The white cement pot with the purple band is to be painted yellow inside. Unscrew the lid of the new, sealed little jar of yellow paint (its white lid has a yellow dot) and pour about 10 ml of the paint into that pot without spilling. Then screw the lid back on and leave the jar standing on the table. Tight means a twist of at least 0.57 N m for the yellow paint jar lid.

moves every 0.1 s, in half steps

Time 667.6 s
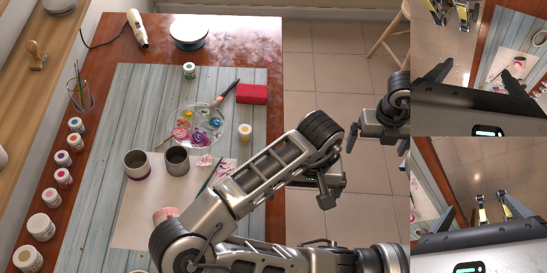C553 R596715396500600500600500491110e665668374 L544693353500600500400500509110e488654311

hold
L505500503499498496500
L512502508498494488497
L524504519500486474500
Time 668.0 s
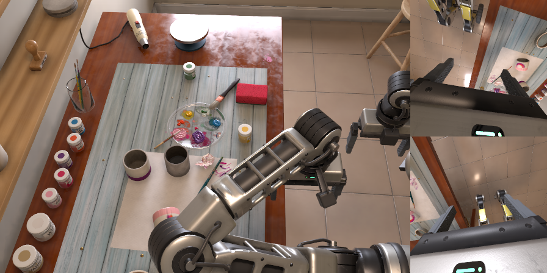C553 R596715396500600500600500491110e665668374 L546694355506600499400506506107e488654311

L538504531500476459496
L547502541496470449500
L550498552495466444500
L547492560494462440500
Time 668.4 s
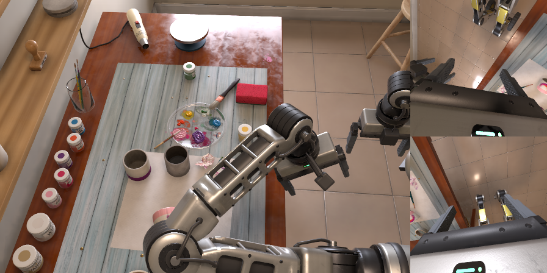C553 R596715396500600500600500491110e665668374 L556694365544590503412543482104e483665316

L541486565493460441495
L532482567491460442500
L526482572489458446500e492638559
L517482577488458448497e508644560
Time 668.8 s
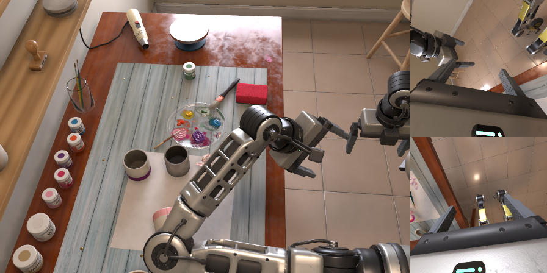C553 R596715396500600500600500491110e665668374 L563690380574565516447572455096e479689325

L508484582485456447500e516620536
L499490587484454446497e520594515
L489496590482454447500e518574500
L480504592479454450500e517560496
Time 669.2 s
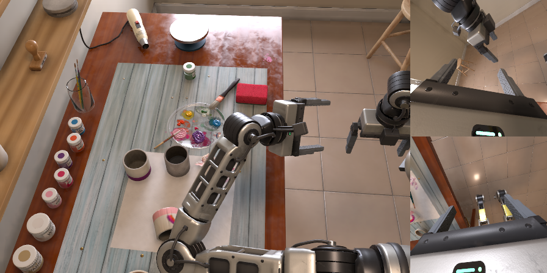C553 R596715396500600500600500491110e665668374 L561688399586535537497576435093e483711330

L473512593476452452500
L464524592476452455494
L457538593474450456500
L452554589473448458500
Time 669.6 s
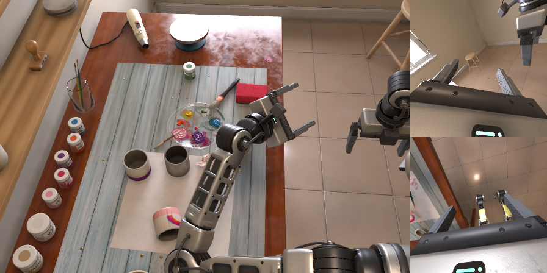C553 R596715396500600500600500491110e665668374 L553695419576517563546555430087e486720327

L448568585473448460500
L444582577471448465494
L442596568469448469500
L442604556469450471497e513528494
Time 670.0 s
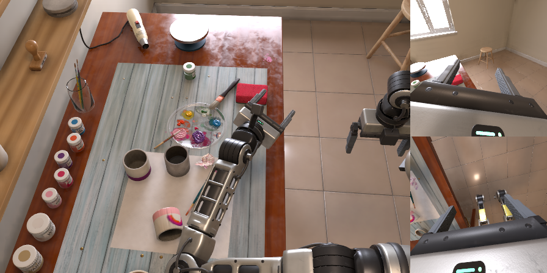C553 R596715396500600500600500491110e665668374 L541713435551516584581524446078e486722324

L443610544470450476500e543576498
L441616533470450483497
L440620521471450487500
L446618513474454490500
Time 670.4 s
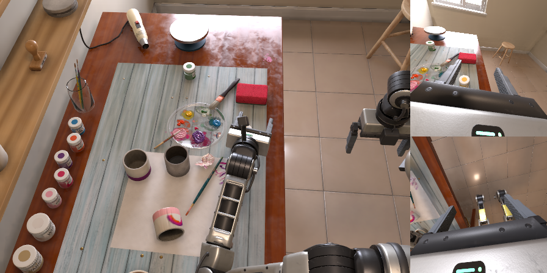C553 R596715396500600500600500491110e665668374 L528739441522530593597503476075e498740323

L458614509478464495500
L474600509486476499500
L488586510
L498564510
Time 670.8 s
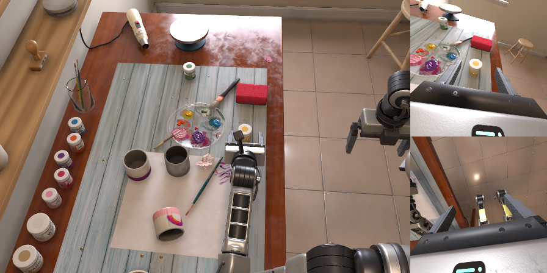C553 R596715396500600500600500491110e665668374 L523759443509537592600500490075e510751322

L501542507
L501520504
L500508503
hold
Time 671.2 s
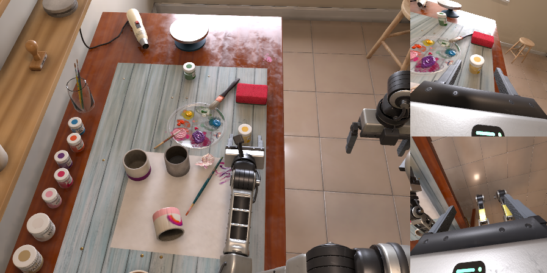C553 R596715396500600500600500491110e665668374 L523764444509537592600500490075e512752322

hold
hold
L499508506
L500518513e503498513
L500536526500498500500e508500522
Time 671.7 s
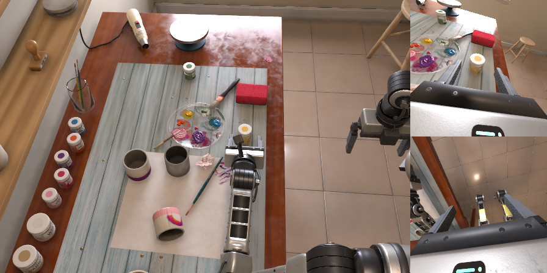C553 R596715396500600500600500491110e665668374 L524766446509537592600500490075e512752323

L499548537e512502534
L499550540e515502537
L499542537498500501500
L503532532
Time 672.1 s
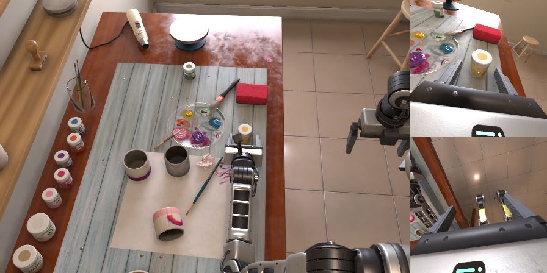C553 R596715396500600500600500491110e665668374 L523776455508538592600500491075e515752331

L502522527
L501512520
L502506512
L501502504
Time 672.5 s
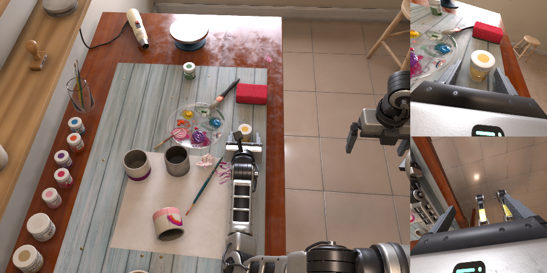C553 R596715396500600500600500491110e665668374 L524779459508538592600500491075e516751336

hold
hold
L500502500500500500460
L500502500500500500460
L500500500500500500460
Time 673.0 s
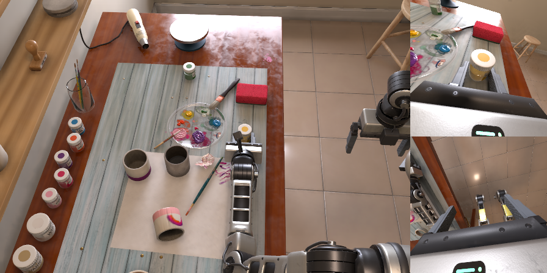C553 R596715396500600500600500491110e665668374 L524779459508538592600500491042e516751336

L500498500500500500490
L500498500500500500490
L500500500500500500490
hold
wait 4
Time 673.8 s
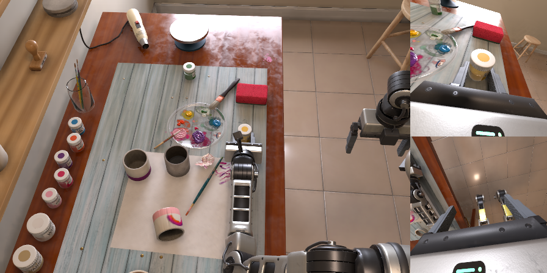C553 R596715396500600500600500491110e665668374 L524779459508538592600500491041e516751336

R498502501500506500500 L502488499
R498502501500516500497 L503474497500502500500
R498504504500530500500 L506454495500504500500
R497508505500542500500 L514434491500508500500
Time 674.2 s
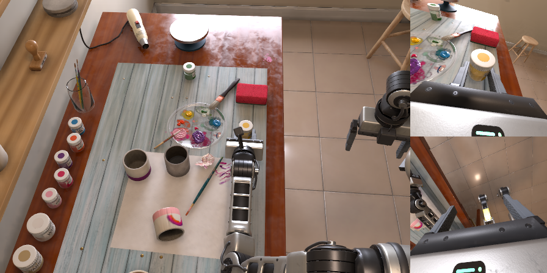C553 R596716397500600500597500474107e664668374 L525772458510538592599500489041e515751335

R495510507500550500497 L532424479500516500500
R494510508500556500495 L552426465502526499500
R494510508500558500500 L578448446499536498500
R495510507500558500497 L597472433499544498500e440456474
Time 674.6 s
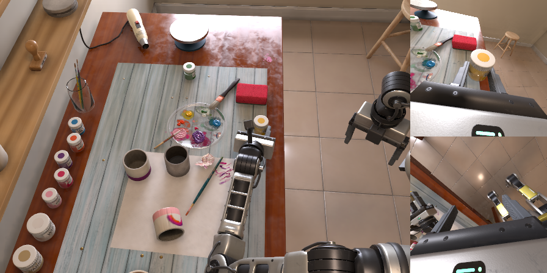C553 R595718398500600500578500437099e663668374 L538758449529538588595500468041e506745332

R495510507500558500500 L608488424500548500500e444452479
R494510508500558500497 L608492421500548500500
R494510508500558500500 L607492419499548498500
R495510507500558500497 L606492418499550498500
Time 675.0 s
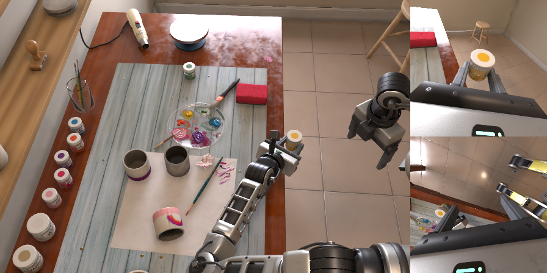C553 R593720400500600500543500410093e661667374 L561756432558538572578500437041e496736328

R495510507501558502500 L604492419502550499500
R495510507501556502500 L603492420502548499500
R495510507500556500500 L595492424500544500500
R494510508500558500495 L585492433499538498500
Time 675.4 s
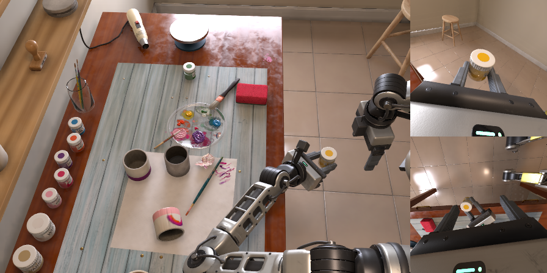C553 R592722401500600500501500400088e659667374 L583754415579538549553500415041e495734331

R495510507500558500500 L559494452499528498500
R495510507500558500497 L535496471500518500500
R495510507500558500500e489492496 L517498486
R495510507500558500500
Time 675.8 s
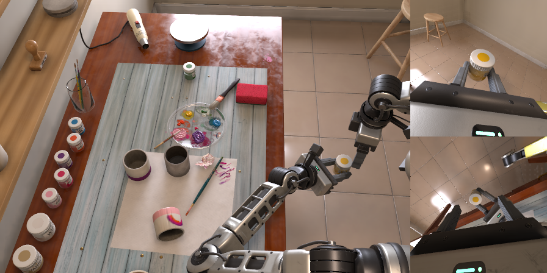C553 R591725403500600500458500409085e657667373 L590754409584538539543500410041e497735333

R495510507500558500500 L500500500
R495510507500558500495 L500500500500502500500
R495510504500558500500
R495510504500556500497
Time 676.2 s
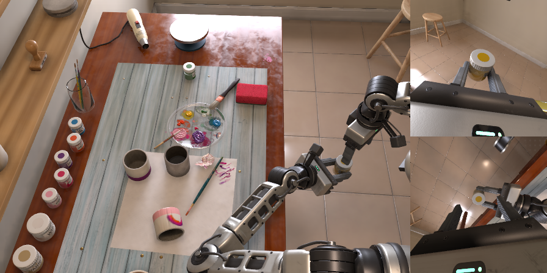C553 R590727404500600500423500436077e655666373 L590754409584538538542500409041e497736333

R497510505500556500500
R497510505500558500500
R497510505500558500500
R497510505500558500495
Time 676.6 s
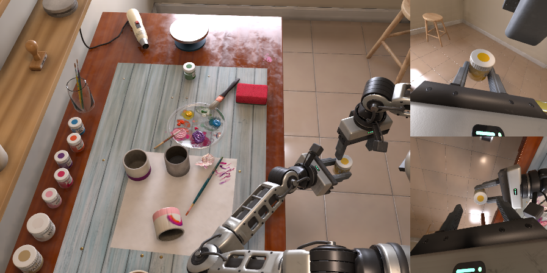C553 R589729405500600500403500474072e654666373 L590754409584538539542500409041e497736333

R495510507500558500500
R494510505500558500497
R497510505500558500500
R498510504502558499497
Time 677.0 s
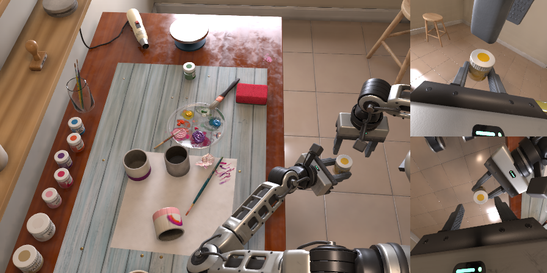C553 R589731407500600500402500518066e652666373 L590754409584538539542500409041e497736333

R498510504500558500500
R497510503500558500500
R498510504500558500500
R497510503500556500495
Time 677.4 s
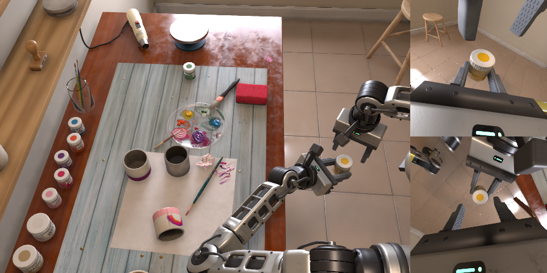C553 R588734407500600500419500558061e650666372 L590754409584538539542500409041e497736333

R497510503500556500500
R498510504500558500500
R497510503500554500500
R497508503500548500497
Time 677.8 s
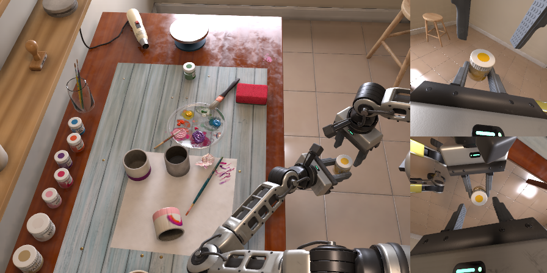C553 R587736408500600500449500586058e648665372 L590754409584538539542500409041e497736333

R498506501500534500500
R500504500500520500500e495492497
R500502500500510500500
hold
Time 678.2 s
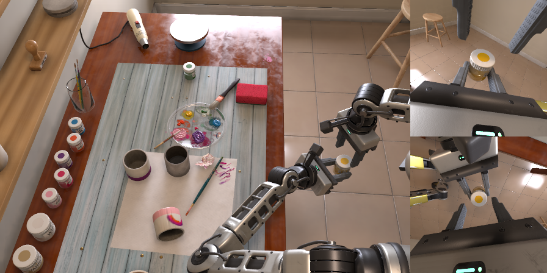C553 R587736408500600500462500593058e647664371 L590754409584538539542500409041e497735333

hold
hold
R502512499
R503526500
R501536502
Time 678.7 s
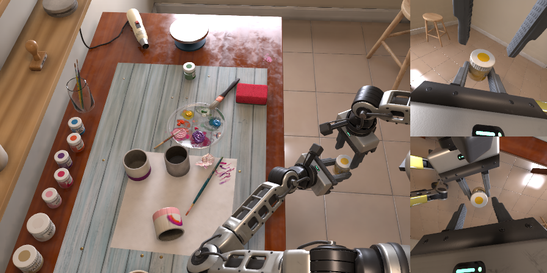C553 R588739408500600500462500592058e647666372 L590754409584538539542500409041e497735333

R500538500
R500530500
R500518500
R500508500
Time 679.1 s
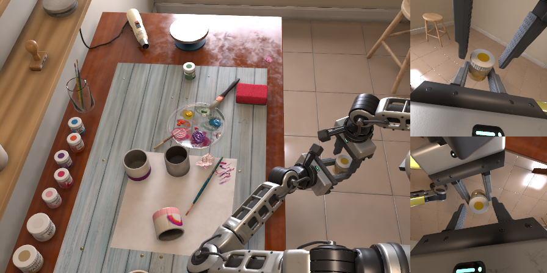C553 R587746408500600500462500592058e646669372 L590754409584538539542500409041e497735333

hold
hold
R500500500500500500460
R500500500500500500460
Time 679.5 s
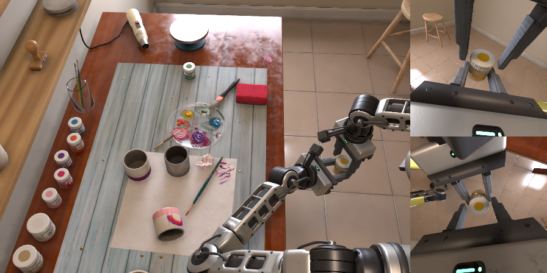C553 R587746408500600500462500592042e646669373 L590754409584538539542500409041e497735333

R500500500500500500460
R500500500500500500490
R500498500500494500490
R500496500500486500490
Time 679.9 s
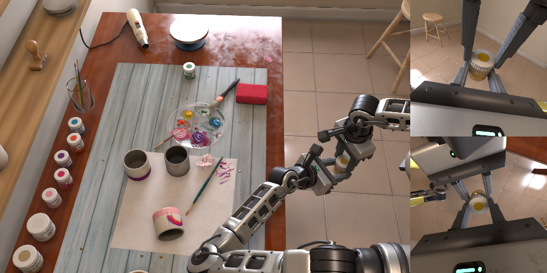C553 R587746408500600500461500592042e646669373 L590754409584538539542500409041e497735333

R502496499500474500500
R502496499500460500500
R502498499499444498500
R502498499499430498500 L502504499500506500500
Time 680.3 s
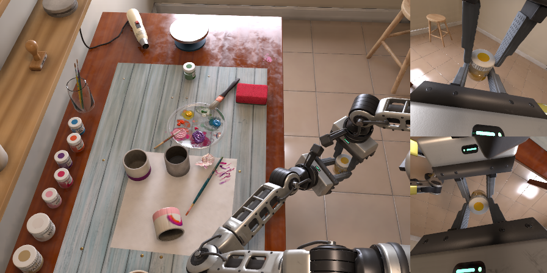C553 R587745408500600500441500581042e647670373 L589753409583538541545500411041e496735332

R502498499500412500500
R502498499498398501500
R500496500498392501500 L500502500
R498496501498392501500
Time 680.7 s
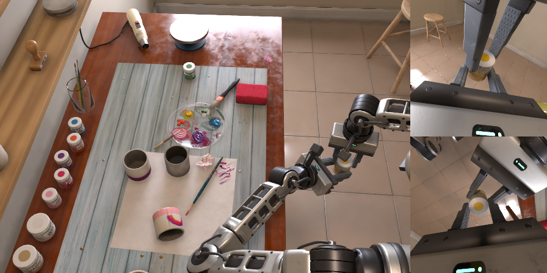C553 R588746408501600500402500522042e649673374 L590754409584538539543500410041e497735333

R497498500498392501500
R499498498498390501500
R499498498498390501500
R499498498498392501500 L502502499
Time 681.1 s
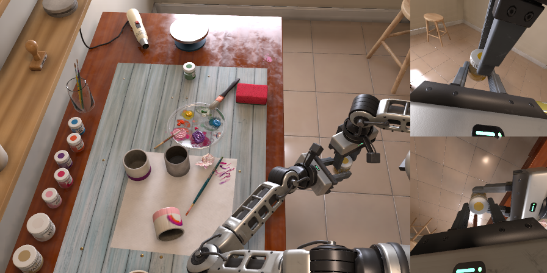C553 R588745408501600501418501443042e650676375 L589754409584538539543500410041e497735333

R499498498498392501500
R499498498497390503500
R497498500497390503500
R497498500498390501500
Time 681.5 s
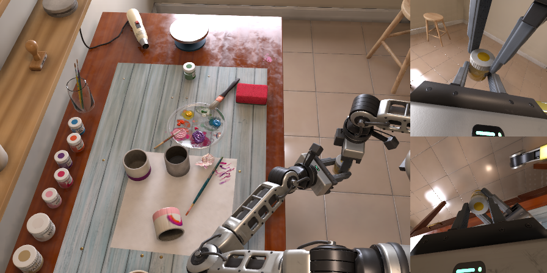C553 R588745408501600501485501401042e651679376 L589754409584538539543499410041e497735333

R499498498498390501500
R497498497497392500500e500504500
R497500497497392500500
R497500497496390501500
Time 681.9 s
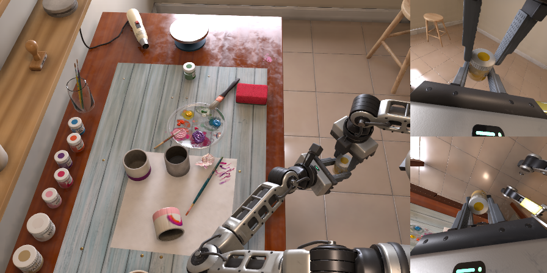C553 R588745409501600501553501415042e651680376 L589754409584538539543499409041e497735332

R499500498496390501500
R499498498497390500500
R500500497497404500500
R500502497500428500500
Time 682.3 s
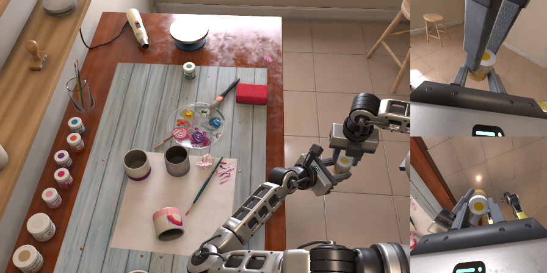C553 R588745408500600500599500488042e652682376 L589754409584538539542500409041e497735332

R499498498500454500500
R499494498
R499494498
R499496498500500500500
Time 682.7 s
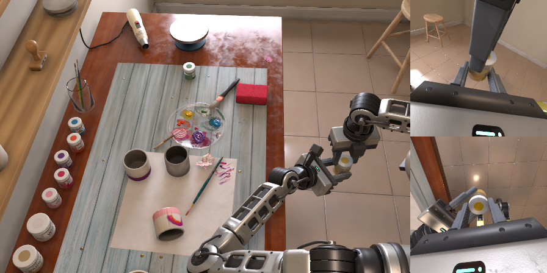C553 R588744408500600500600500509042e652682376 L590754409584538539542500409041e497735332

hold
hold
R499482498
R500466497 L497500503
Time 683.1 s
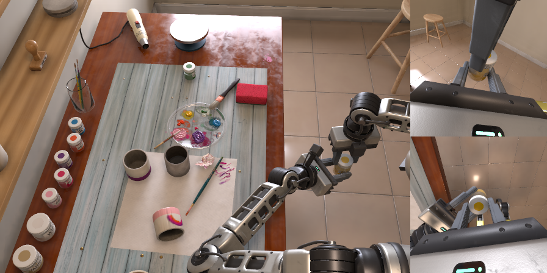C553 R587743408500600500600500509042e652682376 L590754409584538539542500409041e497735332

R500460497 L484500503499496498500
R501462502 L467500504500492500500
R501476502 L433500506500486500500
L404498512500478500500
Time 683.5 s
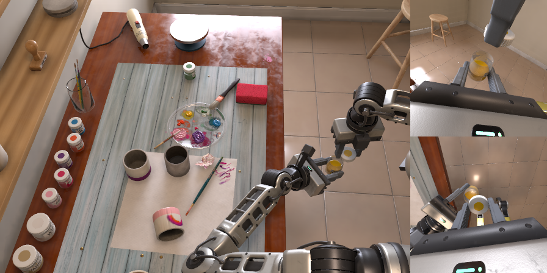C553 R588736408500600500600500509042e652678376 L581754410581538544548500412041e493732329

L384500513500474500500
L375500515500472500500
L371500516500472500500e477468438
L369500517500470500500e490488438
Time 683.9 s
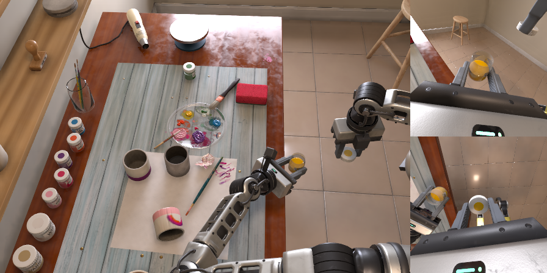C553 R588736408500600500600500509042e652678376 L555754413571538559564500423041e485722316

L368502516500470500500
L367502514500470500500
L367502514500470500500
L367500514500470500500
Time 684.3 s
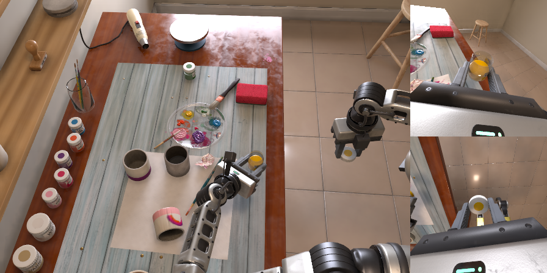C553 R588735408500600500600500509042e652678376 L526754416556538574580500439041e486722305

L365500516500470500500
L364502514500470500500
L365502513500470500500
L368500513500470500500
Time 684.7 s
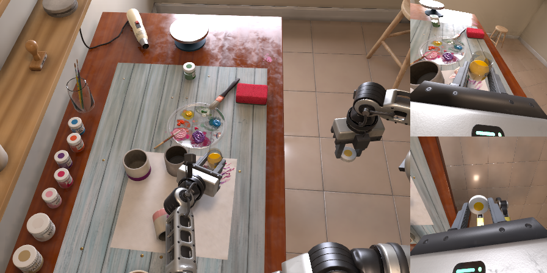C553 R588736408500600500600500509042e652678376 L497754419539538584591499458041e487724302

L377502511500472500500
L390500511501474502500
L420500507500482503500
L451500504498488501500
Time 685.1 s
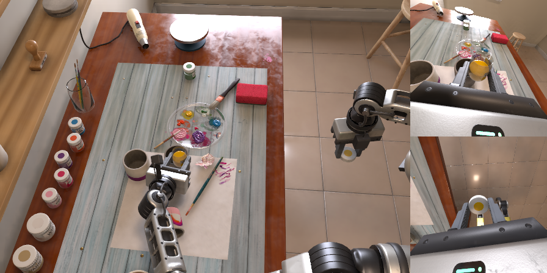C553 R588736408500600500600500509042e652678376 L474754421523538590597500475041e487725305

L478500502
L493500501
hold
hold
hold
